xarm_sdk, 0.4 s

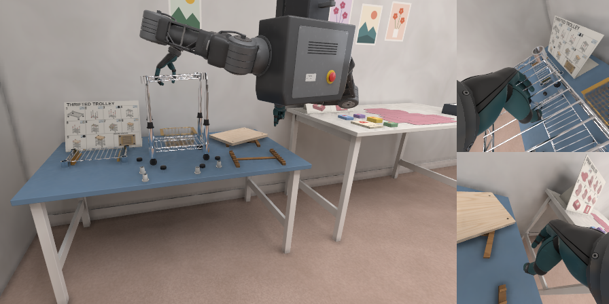R 429 -316 168, 6 2 -100, 56 -83 2, 25, tips 15 19 124, 15 75 126, 6 44 74, -10 40 66. L 620 280 412, 0 -17 -99, -27 -95 16, 44, tips 16 -21 123, 20 -85 124, 4 -76 124, -12 -77 121. Base. Camera -684 762 529, 78 -52 -34, -55 -84 2
right.set_servo_cartesian([428.9, -316.4, 168.4, 179.1, -3.3, 33.8])
right.set_gripper_position(225)
right.move_thumb(15.0, 18.9, 124.2)
right.move_index(15.3, 74.8, 125.7)
right.move_middle(6.3, 43.7, 74.0)
right.move_ring(-10.0, 39.9, 65.5)
left.set_servo_cartesian([620.4, 279.8, 411.9, 170.8, -2.7, -15.2])
left.set_gripper_position(389)
left.move_thumb(16.2, -21.5, 122.9)
left.move_index(20.5, -84.7, 124.2)
left.move_middle(4.0, -76.2, 123.7)
left.move_ring(-12.0, -77.5, 120.8)
base.move(0.0, 0.0, 0.0)

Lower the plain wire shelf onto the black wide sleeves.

right.set_servo_cartesian([427.5, -318.7, 168.5, 179.1, -3.3, 33.8])
right.set_gripper_position(222)
right.move_thumb(14.9, 19.1, 124.2)
right.move_index(15.2, 74.6, 125.7)
right.move_middle(6.3, 44.0, 73.3)
right.move_ring(-9.5, 40.1, 64.8)
left.set_servo_cartesian([617.4, 274.0, 391.4, 170.4, -2.3, -15.9])
left.set_gripper_position(285)
left.move_thumb(16.2, -29.5, 122.9)
left.move_index(20.8, -72.8, 124.5)
left.move_middle(4.1, -77.1, 124.7)
left.move_ring(-11.9, -76.4, 120.7)
